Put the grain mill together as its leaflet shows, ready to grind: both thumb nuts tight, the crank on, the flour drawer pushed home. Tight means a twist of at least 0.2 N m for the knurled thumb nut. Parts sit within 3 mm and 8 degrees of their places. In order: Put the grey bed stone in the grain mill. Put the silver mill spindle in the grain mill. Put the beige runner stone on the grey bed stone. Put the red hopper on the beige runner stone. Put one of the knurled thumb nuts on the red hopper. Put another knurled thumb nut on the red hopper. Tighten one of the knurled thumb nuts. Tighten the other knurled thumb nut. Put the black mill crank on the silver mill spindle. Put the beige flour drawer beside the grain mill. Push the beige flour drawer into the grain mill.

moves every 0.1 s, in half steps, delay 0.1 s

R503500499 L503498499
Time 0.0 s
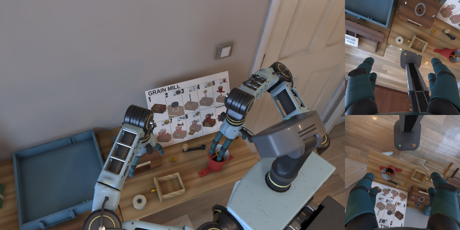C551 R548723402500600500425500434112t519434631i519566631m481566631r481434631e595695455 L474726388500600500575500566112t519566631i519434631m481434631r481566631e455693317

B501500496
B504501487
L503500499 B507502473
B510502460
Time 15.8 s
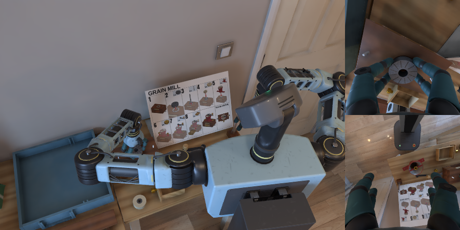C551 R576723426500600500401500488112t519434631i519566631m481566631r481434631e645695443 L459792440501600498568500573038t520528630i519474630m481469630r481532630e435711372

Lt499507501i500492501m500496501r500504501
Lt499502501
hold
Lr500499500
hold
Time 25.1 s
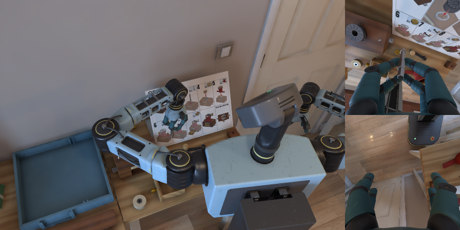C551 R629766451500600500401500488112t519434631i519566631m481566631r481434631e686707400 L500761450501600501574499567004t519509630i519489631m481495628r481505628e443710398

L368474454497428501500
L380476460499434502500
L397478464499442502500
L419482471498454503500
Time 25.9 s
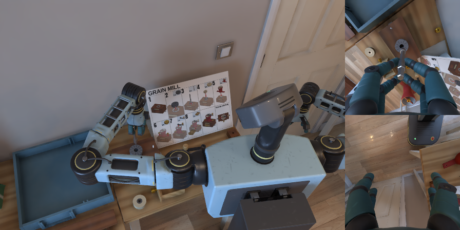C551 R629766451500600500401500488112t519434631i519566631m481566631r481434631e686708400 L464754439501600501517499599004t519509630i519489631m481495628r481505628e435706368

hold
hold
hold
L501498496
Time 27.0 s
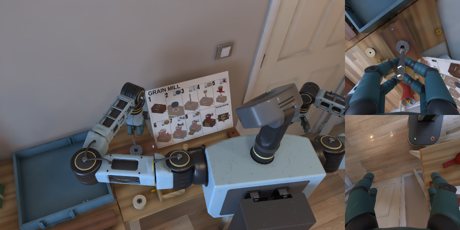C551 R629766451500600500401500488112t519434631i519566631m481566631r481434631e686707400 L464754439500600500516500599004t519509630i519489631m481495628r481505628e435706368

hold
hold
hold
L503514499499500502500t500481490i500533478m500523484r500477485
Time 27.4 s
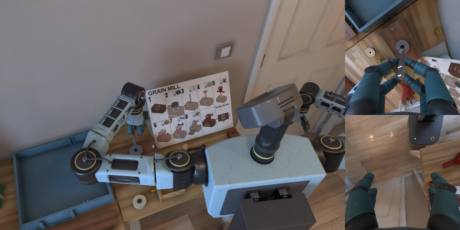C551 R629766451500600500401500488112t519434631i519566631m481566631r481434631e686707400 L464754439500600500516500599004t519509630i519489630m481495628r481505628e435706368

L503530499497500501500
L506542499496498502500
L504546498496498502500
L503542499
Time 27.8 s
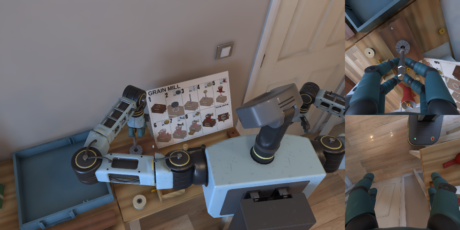C551 R629766451500600500401500488112t519434631i519566631m481566631r481434631e686707400 L465760439499600498515502599004t519509630i519489630m481495628r481505628e435706369

L501536498
L501522498
L502510497
hold
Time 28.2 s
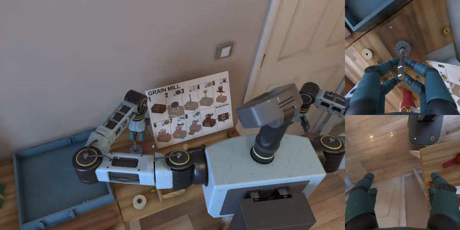C551 R629766451500600500401500488112t519434631i519566631m481566631r481434631e686707400 L465766439499600497515503599004t519509630i519489630m481495628r481505628e435707370

hold
hold
hold
hold
hold
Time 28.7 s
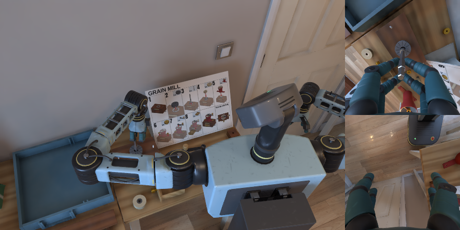C551 R629766451500600500401500488112t519434631i519566631m481566631r481434631e686707400 L465766439499600498515503599004t519509630i519489630m481495628r481505628e435707370

L498502492508500498500
L494508487517502497500
L495510485516502498500
L498508489
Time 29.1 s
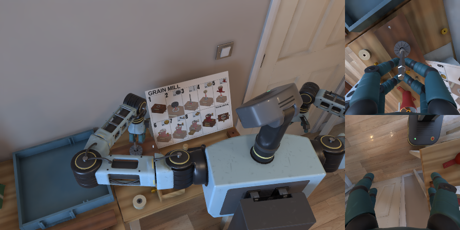C551 R629766451500600500401500488112t519434631i519566631m481566631r481434631e686707400 L464767438500600503515497599004t519509630i519489630m481495628r481505628e435707367

L502506494
L501504496
L499502494
L498500492
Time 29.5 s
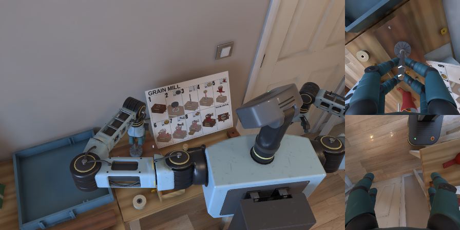C551 R629766451500600500401500488112t519434631i519566631m481566631r481434631e686708400 L464768437500600505516495599004t519509630i519489630m481495628r481505628e435706364

hold
L502500494
L503500502494500501500
L505500508490500501500
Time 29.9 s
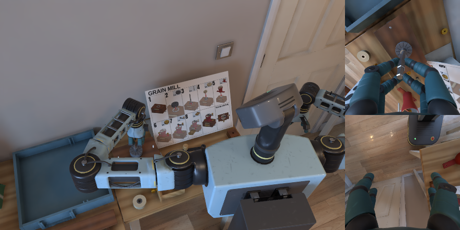C551 R629766450500600500401500488112t519434631i519566631m481566631r481434631e686707400 L464769436500600505516495599004t519509630i519489631m481495628r481505628e435706363

L503500514486500503500
L502500516486500503500
L503500514486500503500
L503502509
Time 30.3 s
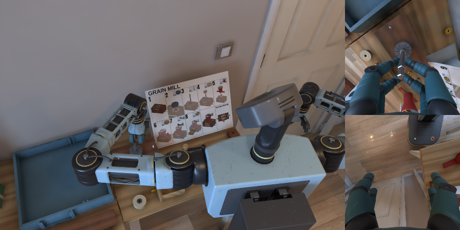C551 R629766451500600500401500488112t519434631i519566631m481566631r481434631e686708400 L464769439499600497516503599004t519509630i519489630m481495628r481505628e435708369

L502504501499500502500
L500504493507500500500
L499502490
hold
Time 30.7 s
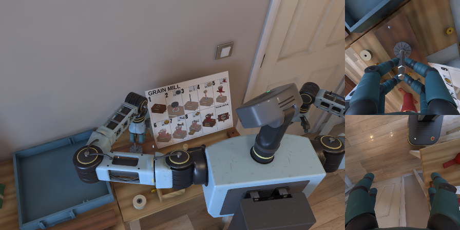C551 R629766451500600500401500488112t519434631i519566631m481566631r481434631e686707400 L464770440499600497516504599004t519509630i519489630m481495628r481505628e435708372

hold
hold
L501506498
L502514497
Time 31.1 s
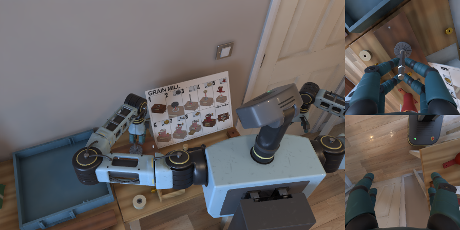C551 R629766451500600500401500488112t519434631i519566631m481566631r481434631e686708400 L464770439499600498516503599004t519509630i519489630m481495628r481505628e435708370

L501520496
L501520496
L501512498
hold
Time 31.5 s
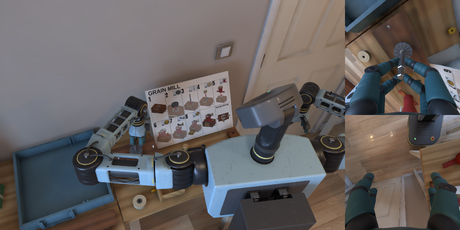C551 R629766451500600500401500488112t519434631i519566631m481566631r481434631e686707400 L464774439499600497516503599004t519509630i519489630m481495628r481505628e435709370

Lt500482491i500533477m500523485
hold
hold
L499500497t500490496i500518491m500512493r500488493
Lt500499500i500499500m500500499r500501500
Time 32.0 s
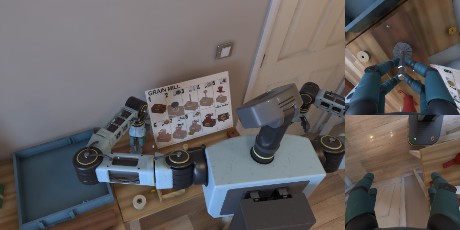C551 R629766451500600500401500488112t519434631i519566631m481566631r481434631e686707400 L464774439499600498516503599004t519510630i519489630m481495628r481505628e435709371

Lt500502500i500498500m500498500r500502500
Lt500504500i500496500m500496500r500504500
Lt500508500i500494500m500492501r500507501
Lt500509500i500493500m500490502r500509502
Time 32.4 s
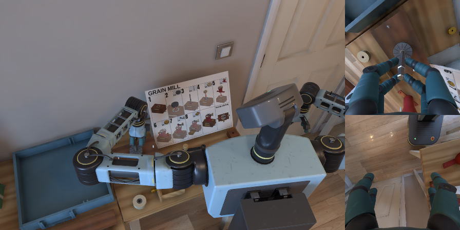C551 R629766451500600500401500488112t519434631i519566631m481566631r481434631e686707400 L464774439499600498516503599011t519513630i519485631m481492628r481509628e435709371

Lt500506500i500496500m500491502r500509502
Lt500502501i500498500m500493502r500507502
hold
L501498498m500497501
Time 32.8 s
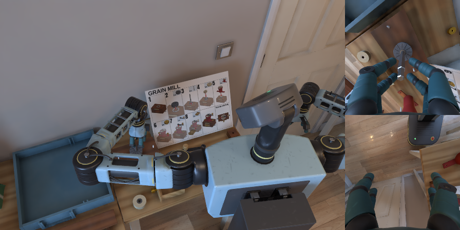C551 R629766451500600500401500488112t519434631i519566631m481566631r481434631e686707400 L464774439499600498516503599023t519520631i519480631m481482630r481518630e435709371

hold
hold
L501480498t500502499i500498500m500497500r500503500
L501460498
L501434498t500502500
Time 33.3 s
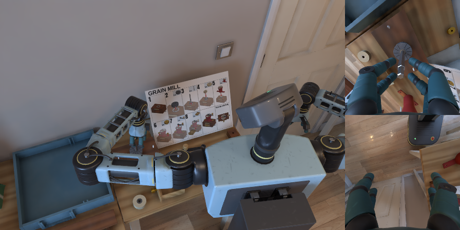C551 R629766451500600500401500488112t519434631i519566631m481566631r481434631e686708400 L464773439499600498516503599025t519520631i519479631m481479631r481520631e435709371

L499416494500498500500t500506500i500494500m500494500r500506500
L486408481501494506500t500518500i500482500m500483500r500517500
L469414460501488513500t500524500i500476500m500477500r500523500
L450444427500478522500
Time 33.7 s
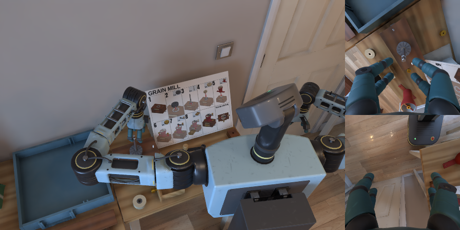C551 R629766451500600500401500488112t519434631i519566631m481566631r481434631e686707400 L463758438497600499513502599046t519532631i519469631m481469631r481530631e435706369

L437478399500468529500r500512500
L438518383500464533500t500503500e517488394
L444548385498462537500e522490404
L449580402494458539500
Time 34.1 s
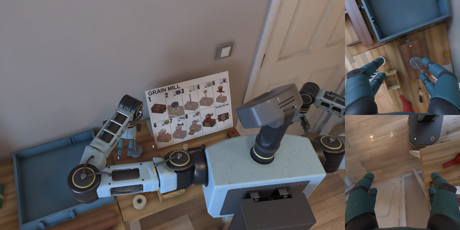C551 R629766450500600500401500488112t519434631i519566631m481566631r481434631e686707400 L452755421480598498494501600076t519546631i519454631m481455631r481545631e436703352

L455604423492456542500
L479620436490458541500
L512624438488460537500
L546616432488464533500
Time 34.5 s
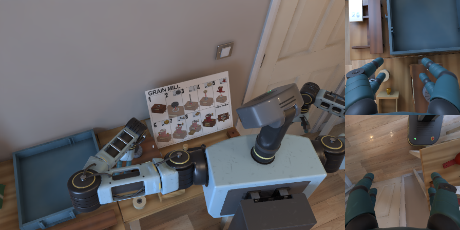C551 R629766451500600500401500488112t519434631i519566631m481566631r481434631e686707400 L445774407459590485468501595076t519546631i519454631m481454631r481546631e437702347

L566602428489470528500
L573580428490476522500
L565562433492482516500
L551546445493486510500
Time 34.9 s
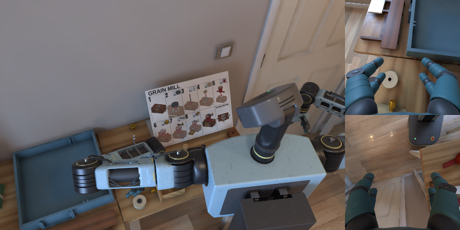C551 R629766451500600500401500488112t519434631i519566631m481566631r481434631e686707400 L455791394448580471451500587076t519546631i519454631m481454631r481546631e435709363

L536534459496490507500
L519518474
hold
L503502495
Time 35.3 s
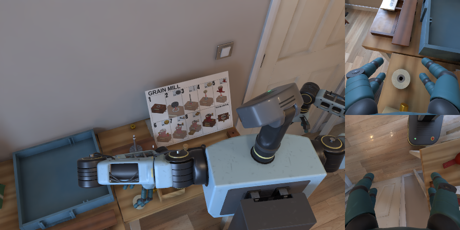C551 R629766451500600500401500488112t519434631i519566631m481566631r481434631e686707400 L461797387446577466447500585076t519546631i519454631m481454631r481546631e436716370

hold
hold
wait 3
L501500498500484500500
L501500498500466500500
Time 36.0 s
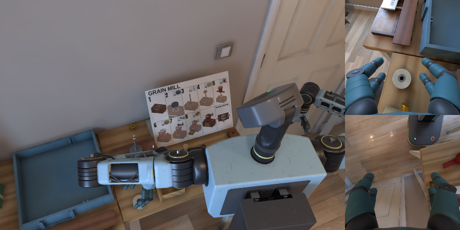C551 R629766451500600500401500488112t519434631i519566631m481566631r481434631e686707400 L461797387446577466446500584076t519546631i519454631m481454631r481546631e436716370

L504500498499444502500
L506500499499430502500
L506500499500422500500
L506500499500420500500
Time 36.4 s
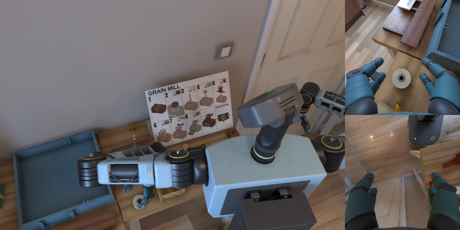C551 R629766451500600500401500488112t519434631i519566631m481566631r481434631e686707400 L462797387458576451424500565076t519546631i519454631m481454631r481546631e436716371

L505498496500418500500
L505498496500420500500
L502498497502432501500
L502500497500446500500
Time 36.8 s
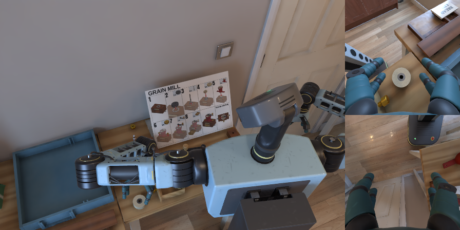C551 R629766451500600500401500488112t519434631i519566631m481566631r481434631e686707400 L464797386487576437402500520076t519546631i519454631m481454631r481546631e435713368

L502500497500468500500
hold
hold
hold
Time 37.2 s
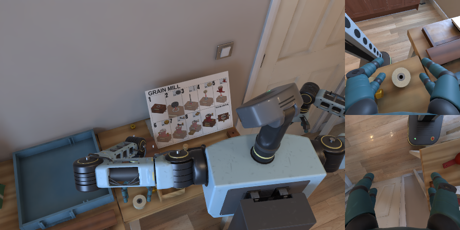C551 R629766451500600500401500488112t519434631i519566631m481566631r481434631e686707400 L464797386503576435400500496076t519546631i519454631m481454631r481546631e435711365

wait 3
L502516497
L503534495501498498500i500501500m500501500
L503552495t500492500i500513500m500513500r500488500
L501562496t500496500i500504500m500503500r500497500
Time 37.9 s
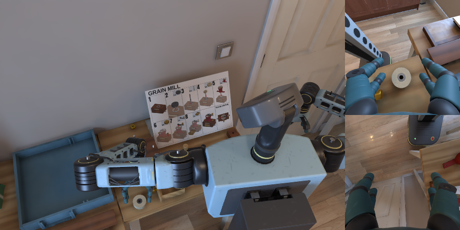C551 R629766451500600500401500488112t519434631i519566631m481566631r481434631e686707400 L464800386503576435400500495076t519546631i519454631m481454631r481546631e435712366

L499560497t500488500i500518499m500518499r500482499
L501552498t500501500i500497500m500497500r500502500
L501532498
Lm500491500r500508500
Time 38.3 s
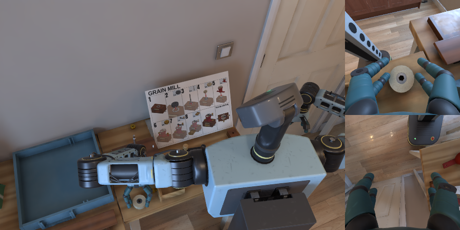C551 R629766451500600500401500488112t519434631i519566631m481566631r481434631e686707400 L465810386504576435400501495055t519537631i519466631m481465631r481535631e436717371

Lm500495500
Lt500494500i500506500m500507500r500494500
Lt500488500i500512500m500512500r500489500
Lm500512500r500489500
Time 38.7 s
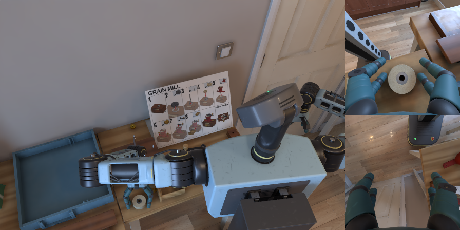C551 R629766451500600500401500488112t519434631i519566631m481566631r481434631e686707400 L465812385504576436400500495066t519541631i519459631m481458631r481541631e436718371

Lt500492499i500512498m500512498r500487498
Lt500484495i500527492m500528492r500472492
Lt500475491i500539483m500542482r500458482
Lt500503501i500495501m500503500r500497500
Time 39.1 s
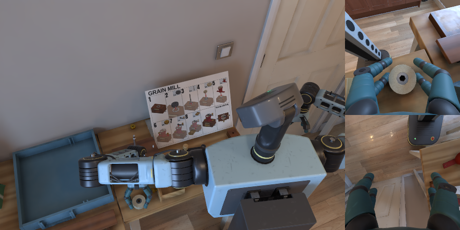C551 R629766451500600500401500488112t519434631i519566631m481566631r481434631e686707400 L464812385503577436400500495035t519527630i519476630m481468631r481532631e436718371

Lr500497500
Li500475508m500503500
Li500487503m500505500r500495500
Lr500494500
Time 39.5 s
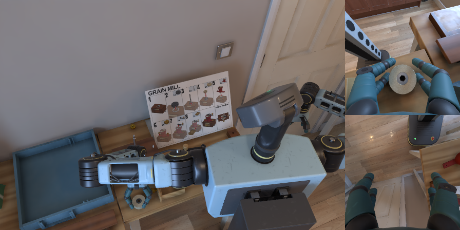C551 R629766451500600500401500488112t519434631i519566631m481566631r481434631e686707400 L465812386504577436400500495036t519528631i519476630m481467631r481533631e436718371

Lm500506500r500493500
L501498498m500507500r500492500
L501484498r500491499
L504464498m500508499
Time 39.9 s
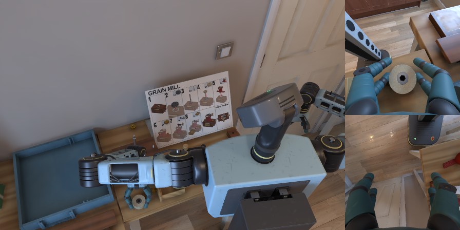C551 R629766451500600500401500488112t519434631i519566631m481566631r481434631e686707400 L465812386504577436400500495043t519530631i519471631m481467632r481533632e436718371

L511440502500492500500m500509499r500490499
L520418506500482500500m500510498
L530398512500472500500r500490498
L537382520500466500500m500511498r500489498
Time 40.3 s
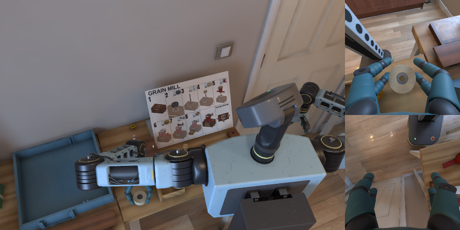C551 R629766451500600500401500488112t519434631i519566631m481566631r481434631e686707400 L467800386508577437401500488043t519530631i519471631m481467632r481532632e435713367

L538370530498462499500m500511498
L534366539498460499500m500512497r500488497e501474469
L527368551498458499500m500513497e500484481
L520370561498458499500r500487497e499492494
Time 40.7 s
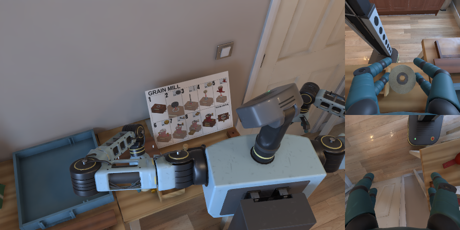C551 R629766450500600500401500488112t519434631i519566631m481566631r481434631e686707400 L474778392522577441406500466043t519530631i519471631m481467632r481532632e435706360

L512374573498458499500m500514497e500496512
L506382583499458497500r500486497e498502529
L494396597498458496500m500515497
L482412608499458497500r500485497
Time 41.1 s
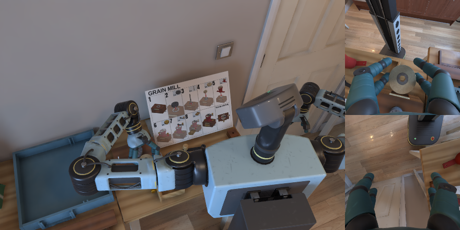C551 R629766451500600500401500488112t519434631i519566631m481566631r481434631e686707400 L476756406536577448418500443043t519530631i519471631m481468631r481532631e435705361

L465440616498460499500r500484497
L453472615498460499500m500516497
L447506599500464500500e503508562
L449530579502468501500m500517496r500483496
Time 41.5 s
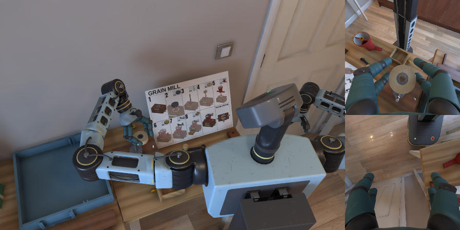C551 R629766451500600500401500488112t519434631i519566631m481566631r481434631e686707400 L470746427549576458435500424043t519530631i519471631m481468631r481532631e435707372

L455536554502474501500r500482496
L466532537502480501500m500518496
L480520520
Lm500519496r500481496
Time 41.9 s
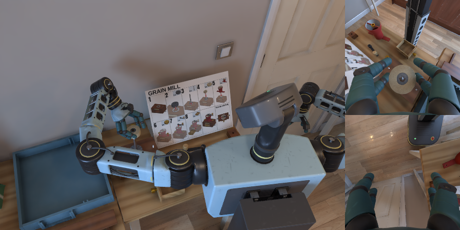C551 R629766451500600500401500488112t519434631i519566631m481566631r481434631e686707400 L462752437555576465447500415043t519530631i519471631m481468631r481532631e436709379

hold
Lm500520495r500480495
hold
Lm500521495r500479495
hold
Lm500522495r500478495
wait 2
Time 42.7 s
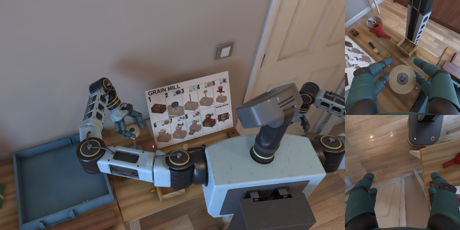C551 R629766451500600500401500488112t519434631i519566631m481566631r481434631e686707400 L462753438555577466447500415043t519530631i519471631m481468631r481532631e436709380

L508506495506498506500m500523494r500477494
L512512493510496514500
L512516493510496514500m500524494r500476494
L506516494508498510500
L505518496m500525494r500475494
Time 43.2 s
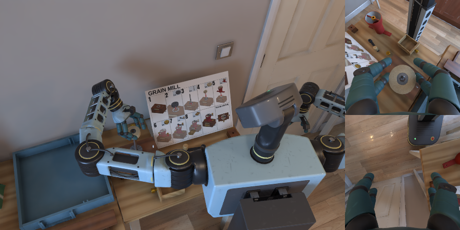C551 R629766451500600500401500488112t519434631i519566631m481566631r481434631e686707400 L463755438551581471449501414043t519530631i519471631m481468631r481532631e436708377

L502520497
L501514498r500474493
Lm500526493
hold
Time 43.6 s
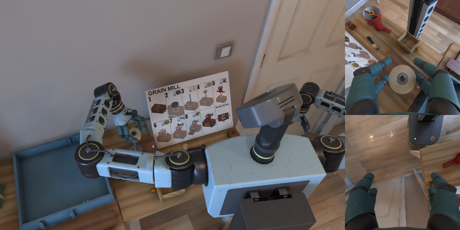C551 R629766451500600500401500488112t519434631i519566631m481566631r481434631e686707400 L463759437549582472449501414043t519530631i519471631m481468631r481532631e435709376

Lm500527493r500473493
hold
Lm500527492r500472492
L501502498501496503500m500528492
L498506499501494503500
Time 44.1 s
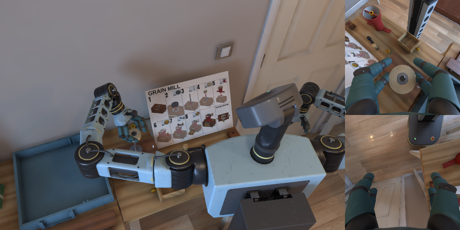C551 R629766451500600500401500488112t519434631i519566631m481566631r481434631e686707400 L463759437549582472449501414043t519530631i519471631m481468631r481532631e435709376

L499510497r500471491
L501512498m500529491
L501514498
L501516498r500470491
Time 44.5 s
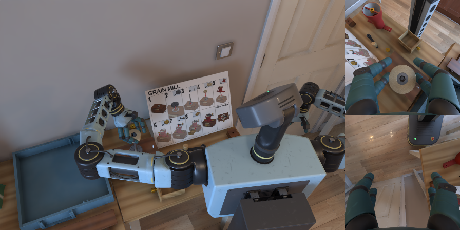C551 R629766451500600500401500488112t519434631i519566631m481566631r481434631e686707400 L463761437549583473451501413043t519530631i519471631m481468631r481532631e435709376

Lm500530491
Lr500469490
Lm500531490
hold
Lr500468490
L501502498
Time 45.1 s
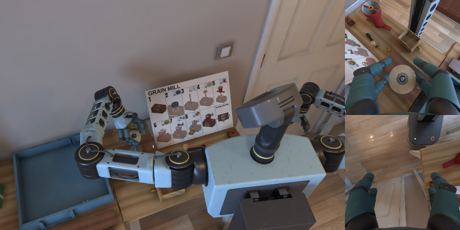C551 R629766451500600500401500488112t519434631i519566631m481566631r481434631e686707400 L463763437549583473451501413043t519530631i519471631m481468631r481532631e435709376

L501514498m500532489r500468489
L501532498r500467489
L501548498m500533489
L499560497
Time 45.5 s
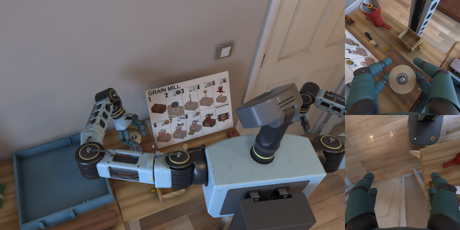C551 R629766451500600500401500488112t519434631i519566631m481566631r481434631e686707400 L463767438549583473451501413043t519530631i519471631m481468631r481532631e436710376

L499564497m500533488r500467488
L501564498m500534488r500466488
L501554498
L501542498
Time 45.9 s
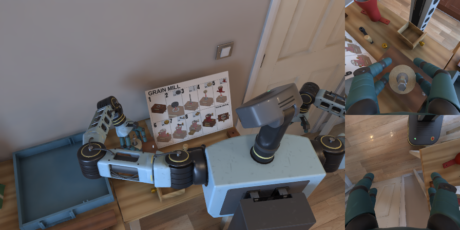C551 R629766451500600500401500488112t519434631i519566631m481566631r481434631e686707400 L463778438550583473451501413043t519530631i519471631m481468631r481532631e436713378

L501530498m500535487r500465487
L501524498
L499514497
Lr500464487
